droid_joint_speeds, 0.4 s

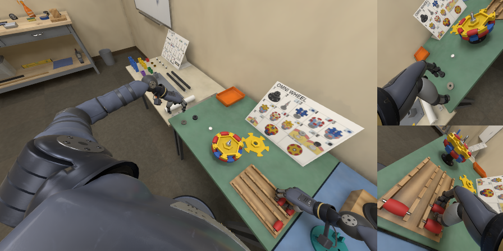R joints 24 74 -68 100 107 -26 -66, 370 -328 831, 0 0 -100, 46 89 0, 19, tips 15 30 124, 24 64 125, 7 65 125, -10 41 63, -21 40 57. L joints 27 61 -32 96 84 -58 -32, 518 329 978, 0 -1 -100, -68 73 -1, 61, tips 15 -9 125, 24 -85 126, 6 -85 126, -10 -40 66, -21 -39 59. Torso joints 819. Base. Camera 114 34 1521, 51 28 -81, 47 -88 0

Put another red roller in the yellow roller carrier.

[0.15, 0.14, 0.05, 0.27, -0.18, -0.22, 0.17, 0.96, 0.000, 0.000, 0.000, -0.001, -0.003, 0.000, 0.000, 0.000, 0.000, 0.000, 0.000, -0.010, -0.001, 0.000, -0.004, 0.00, 0.00, 0.00, 0.00, 0.00, 0.00, 0.00, 0.36, 0.000, 0.000, 0.000, 0.000, 0.000, 0.000, 0.000, 0.000, 0.000, 0.000, 0.000, 0.000, 0.000, 0.000, 0.000, 0.000, 0.000, 0.000, 0.000]
